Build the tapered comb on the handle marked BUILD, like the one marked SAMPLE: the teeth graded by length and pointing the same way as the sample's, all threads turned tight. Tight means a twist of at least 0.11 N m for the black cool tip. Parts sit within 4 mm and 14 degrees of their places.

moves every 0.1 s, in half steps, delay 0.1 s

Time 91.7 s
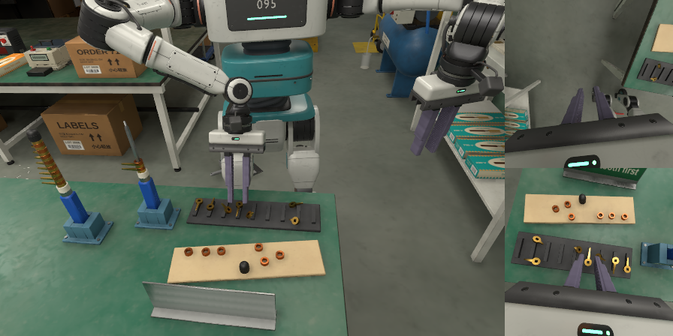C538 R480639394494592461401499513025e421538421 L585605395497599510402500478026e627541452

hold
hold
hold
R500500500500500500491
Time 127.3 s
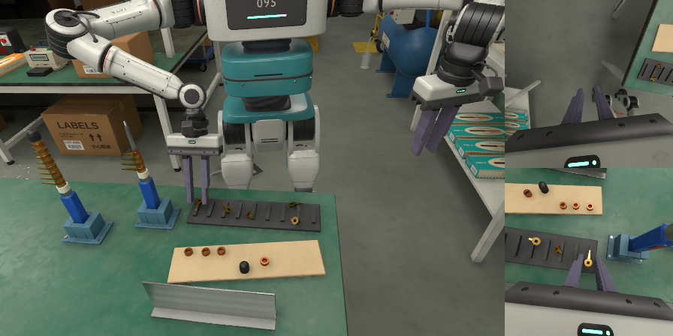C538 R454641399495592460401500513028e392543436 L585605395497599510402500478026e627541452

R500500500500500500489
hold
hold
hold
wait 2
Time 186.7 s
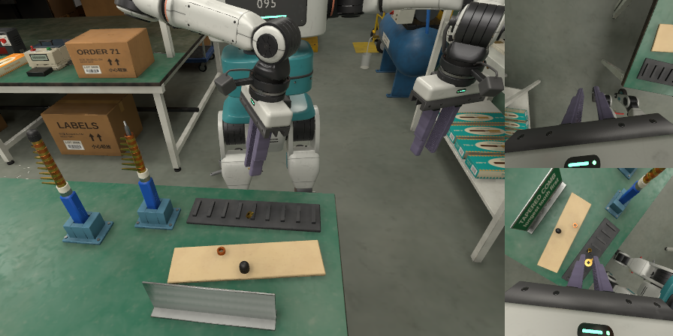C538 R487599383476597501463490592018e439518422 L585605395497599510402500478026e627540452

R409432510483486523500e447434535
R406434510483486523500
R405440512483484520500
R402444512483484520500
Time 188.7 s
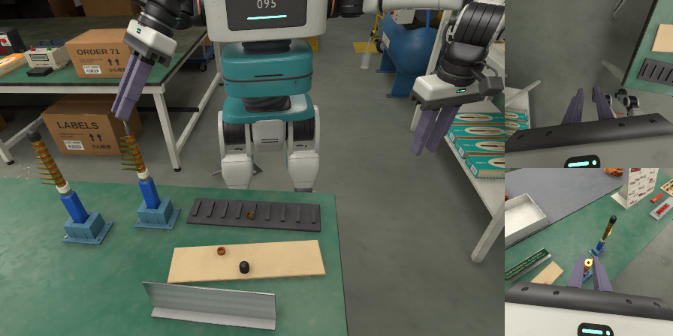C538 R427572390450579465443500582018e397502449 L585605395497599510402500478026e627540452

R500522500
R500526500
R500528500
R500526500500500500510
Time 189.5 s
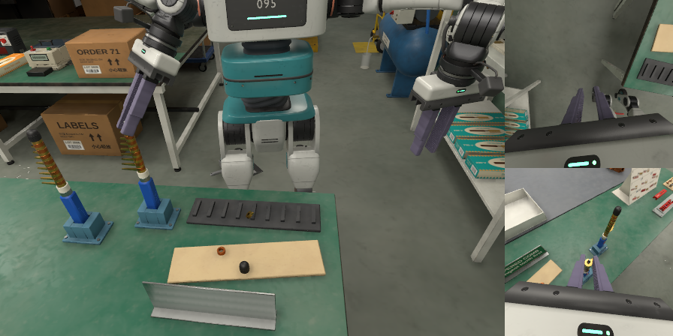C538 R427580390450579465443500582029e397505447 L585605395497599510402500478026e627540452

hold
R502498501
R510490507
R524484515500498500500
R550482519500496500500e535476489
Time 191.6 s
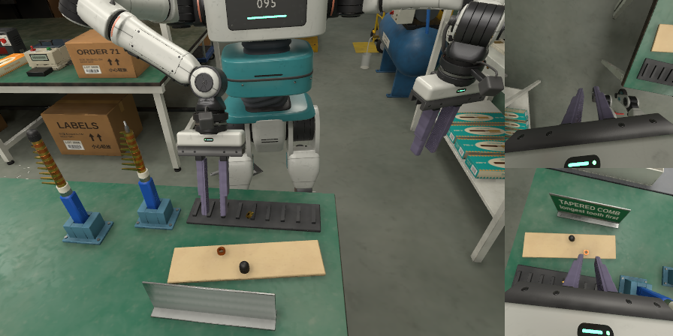C538 R471625368497592460400500507028e415529424 L585605395497599510402500478026e627540452

R501520491498498499500
hold
hold
R500500500
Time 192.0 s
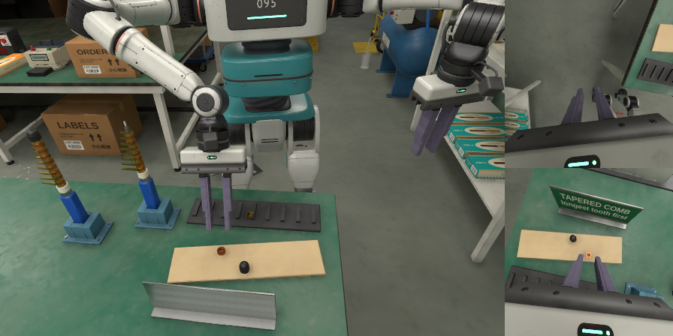C538 R472629366498592460400500505028e415531424 L585605395497599510402500478026e627540452

hold
R500502500
R499508492
R499518484
R499532477
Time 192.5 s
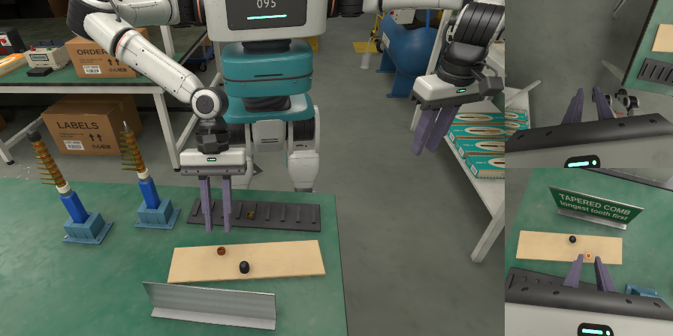C538 R472631364498592460400500505028e416533423 L585605395497599510402500478026e627540452

R497542473
R499542482
R500538490
R500530497e511512495
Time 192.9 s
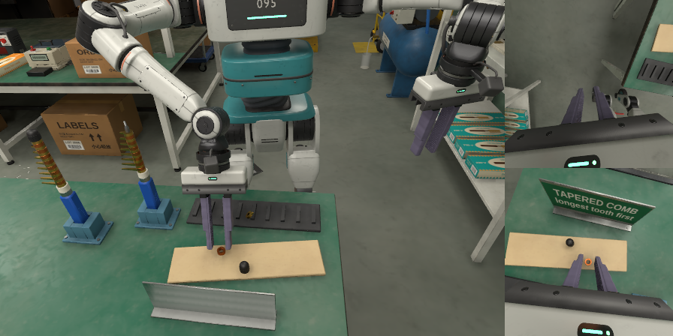C538 R471640360498592460400500505028e419539422 L585605395497599510402500478026e627540452

R500520500
R500508500
R500504500
hold
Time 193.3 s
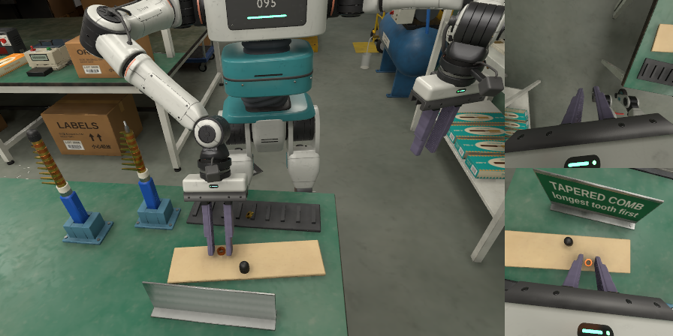C538 R471643360498592460400500505028e420540421 L585605395497599510402500478026e627540452

R502500501500500500488
hold
R500500500
hold
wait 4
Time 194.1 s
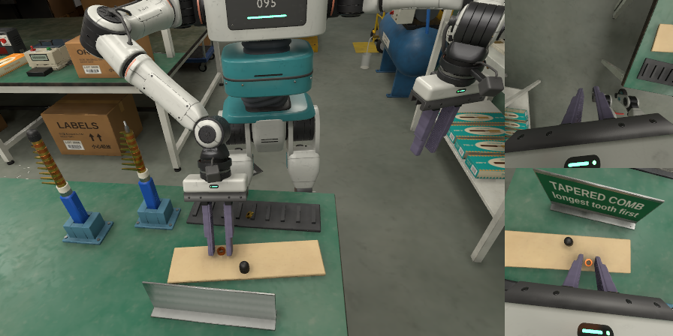C538 R471643360498592460400500505027e420540421 L585605395497599510402500478026e627540452

hold
hold
R500498500
R500484500
R499464502
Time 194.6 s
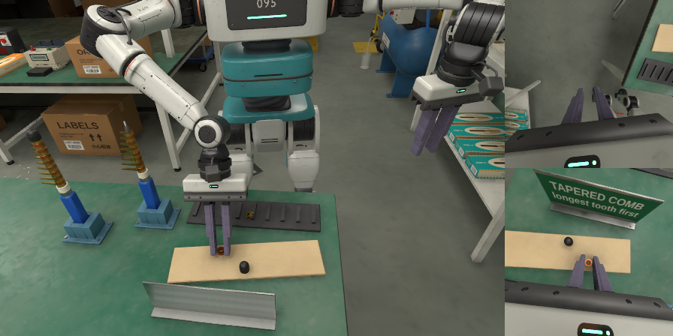C538 R471642360498592460400500505018e419539421 L585605395497599510402500478026e627540452

R495436504
R491414506500496500500
R485402511502492501500
R477400515502492501500e459440532
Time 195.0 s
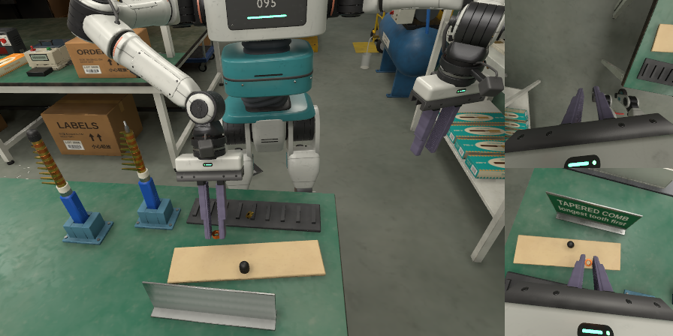C538 R469624362499592460400500502018e413530425 L585605395497599510402500478026e627540452

R471402519500490500500e454444539
R466406522500490500500e448452544
R463408527502490501500
R459410529502490501500
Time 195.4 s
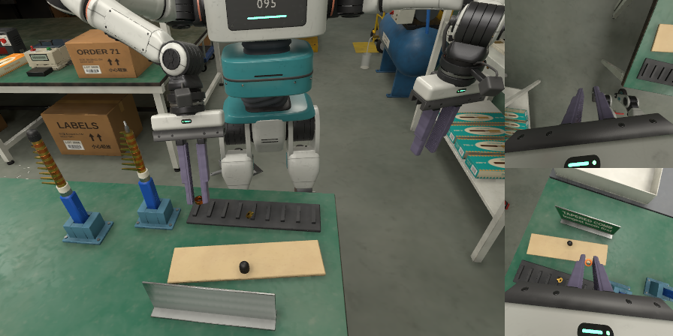C538 R462603367502592460400500495018e402519435 L585605395497599510402500478026e627540452

R455414531500490500500
R450416535500490500500
R444420539502490501500
R441426541502490501500
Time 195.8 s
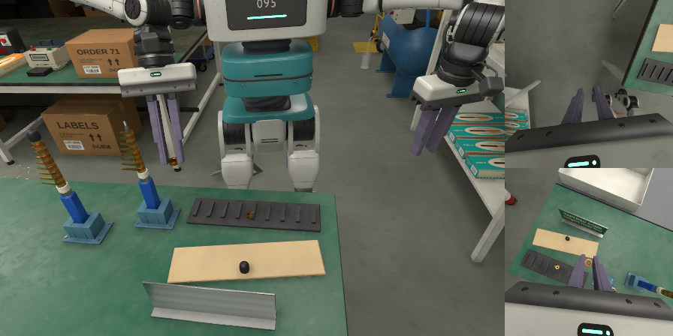C538 R451584374505591460401500487018e389515448 L585605395497599510402500478026e627540452

R434436543502490501500e448500571
R429446547503492500500
R430462548503494500500
R437480543502496501500
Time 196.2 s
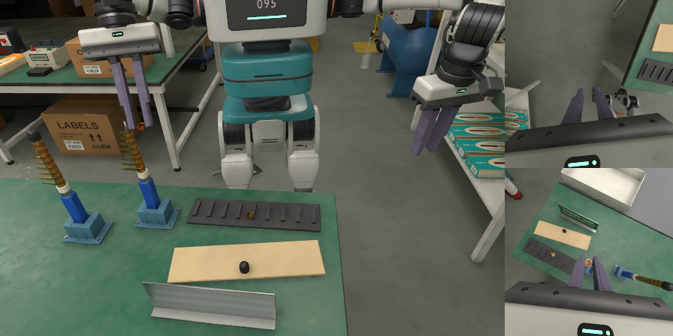C538 R436572385509592461402501480018e377518464 L585605395497599510402500478026e627541452

R453494530
R470502518
R486502509
R493502502
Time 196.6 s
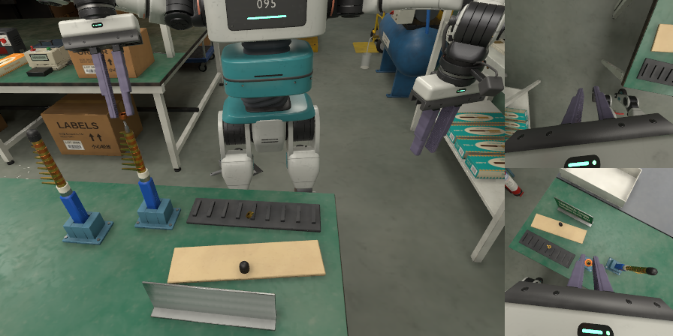C538 R429571390509592461402500479018e373522470 L585605395497599510402500478026e627540452

hold
hold
R500500500
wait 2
R500508500
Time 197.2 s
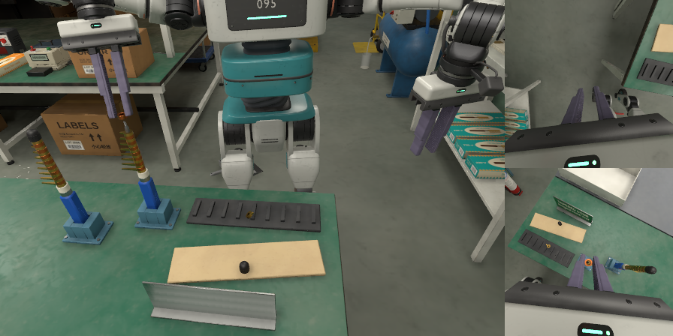C538 R429571390508592461402500479018e373522470 L585605395497599510402500478026e627540452

R500516500
R500520500
R500520500
R500522500
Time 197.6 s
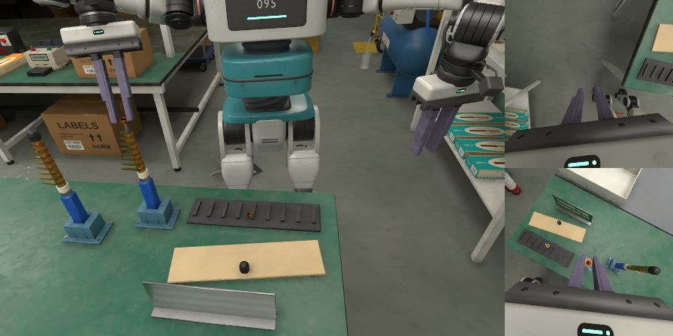C538 R429575389508592461402500479018e373524470 L585605395497599510402500478026e627540452

R500520500
R500516500
R500514500500500500510
hold
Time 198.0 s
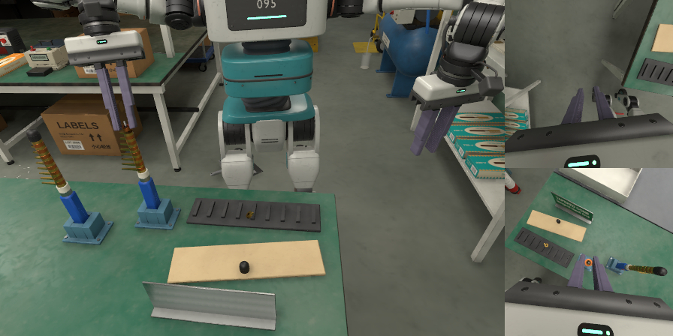C538 R429579389508592461402500479018e372525470 L585605395497599510402500478026e627540452

hold
hold
hold
hold
hold
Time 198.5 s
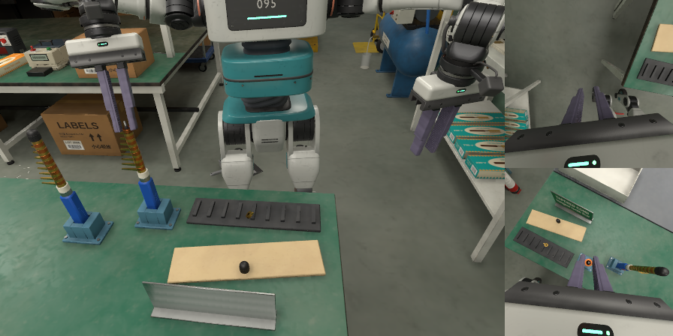C538 R429579389508592461402500479029e372525470 L585605395497599510402500478026e627540452

hold
R499500502
R496492512
R496482526
R503466544500502500500
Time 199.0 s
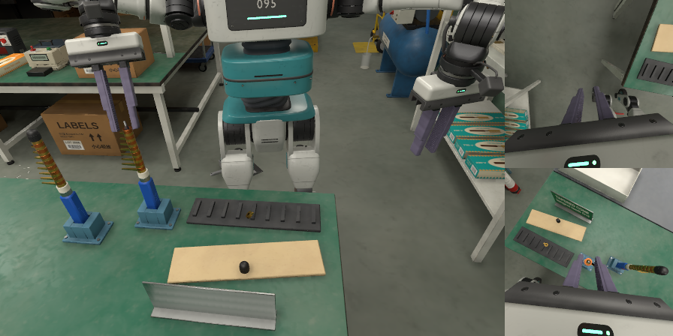C538 R428578391508592461402500479028e371526472 L585605395497599510402500478026e627540452

R513456549503506500500e498488516
R534466525507518500500e521450481
R552486493512530501497e545430441
R551502478514534501500e555436429
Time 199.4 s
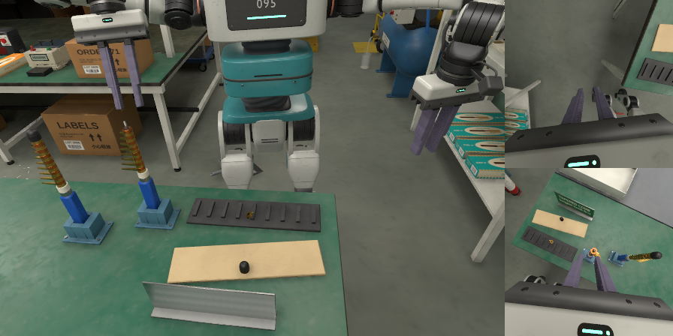C538 R433571398504593463401500489028e375518468 L585605395497599510402500478026e627541452

R543512479514534501500
R537518483513534499500
R536522484512534497500
R536524484511534495500
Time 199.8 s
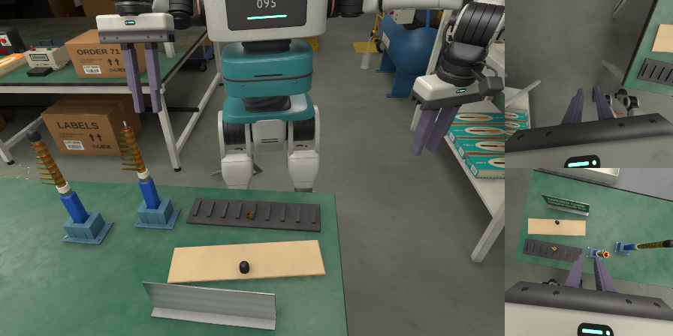C538 R443574394495597474401499516025e387509455 L585605395497599510402500478026e627540452

R532526486511534495500
R531528488514532495500
R531530488512532494500
R530532490512534494500
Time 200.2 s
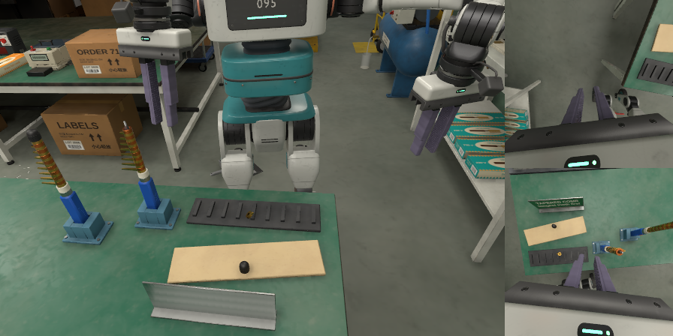C538 R450580391493599486409500540025e396508445 L585605395497599510402500478026e627540452

R529532491510534493500e534500470
R530532492510534493500
R530532492509534491500
R528536493510534490500
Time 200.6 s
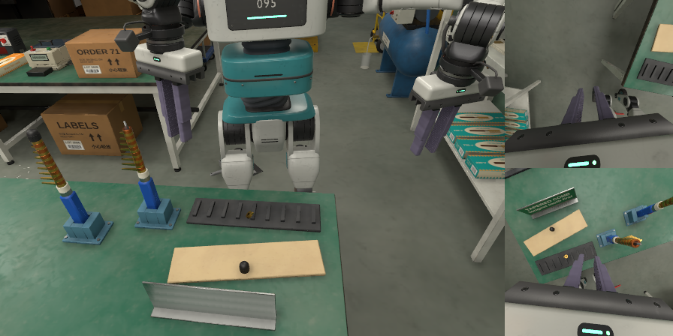C538 R457587389496600496423500563025e403509439 L585605395497599510402500478026e627540452

R526536494508534489500
R525538496508534489500
R525538496507534490500
R526538499505534489500
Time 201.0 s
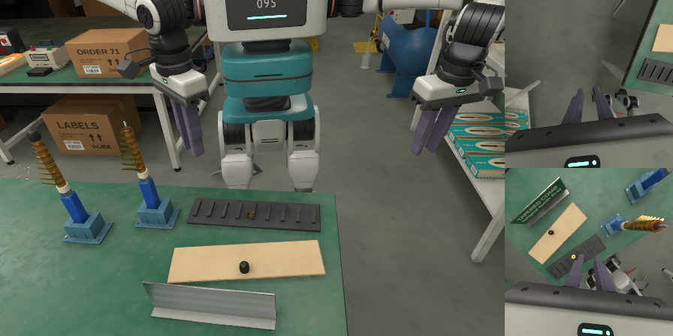C538 R463595388504600503442500582025e406513435 L585605395497599510402500478026e627540452

R526538499507534488500
R523540499505534486500
R523540499504534488500
R522540501504532488500
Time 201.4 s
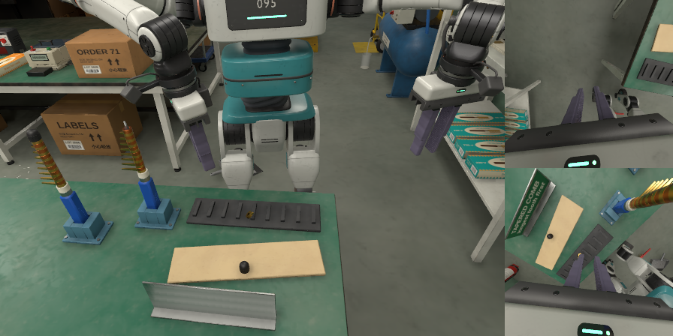C538 R468604388514599505465500594025e405518433 L585605395497599510402500478026e627540452

R522540501503532485500
R522540501501534486500
R523542502501534486500
R525548503501534486500
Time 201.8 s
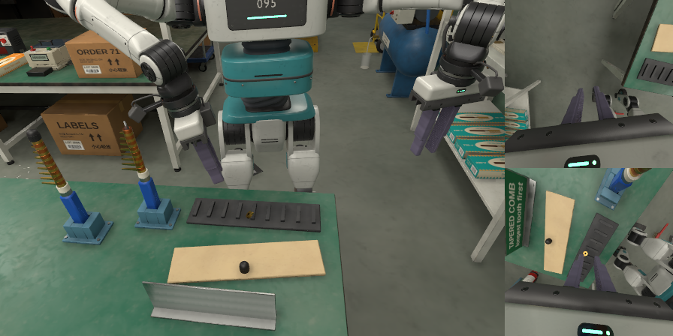C538 R473613388525597502491500600025e403522433 L585605395497599510402500478026e627540452

R525556503499532487500e498516496
R525560503500524490500e511516488
R524558500499514494500e517522483
R517540500
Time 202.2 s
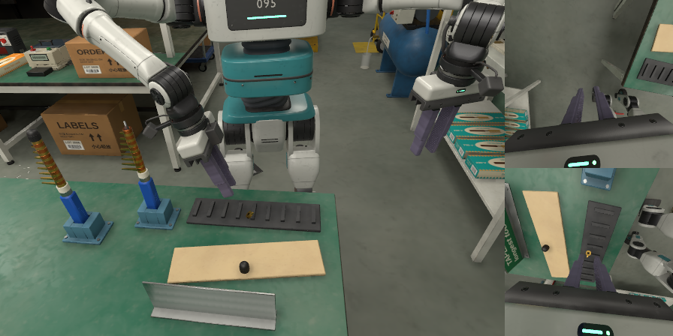C538 R479625389533594496512500599025e404527430 L585605395497599510402500478026e627540452

R508518499
hold
R500502500
hold
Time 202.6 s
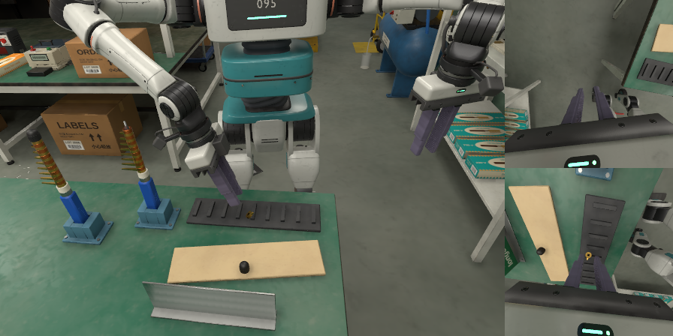C538 R480630389533594496513500599025e405528429 L585605395497599510402500478026e627540452

hold
R506506499
R514518498
R520534497
R520544497
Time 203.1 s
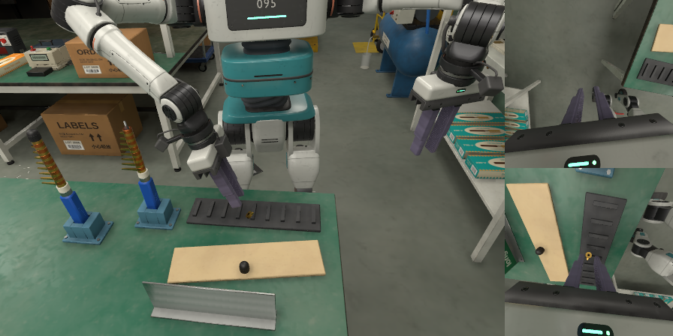C538 R482632388533594496513500599025e408530427 L585605395497599510402500478026e627540452

R516542499
R507536500
R503530500
R498520499
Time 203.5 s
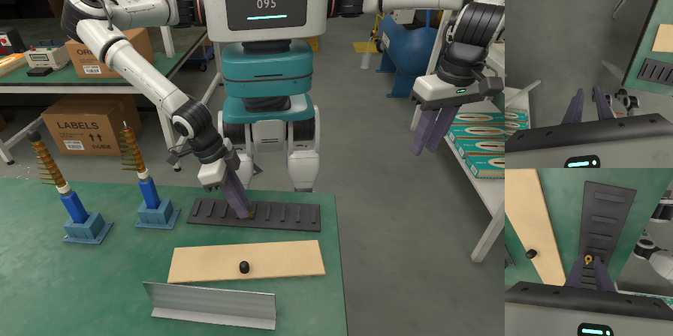C538 R485641388533594496513500599025e412535425 L585605395497599510402500478026e627540452

R500510500
hold
R500500500
R500500500500500500491
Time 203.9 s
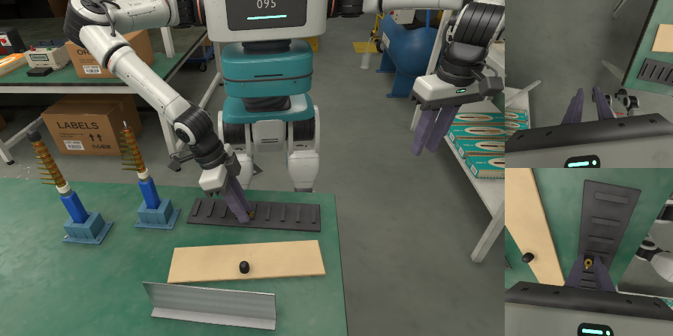C538 R485643388533594496513500599025e412536425 L585605395497599510402500478026e627540452

hold
hold
hold
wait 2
R500484500
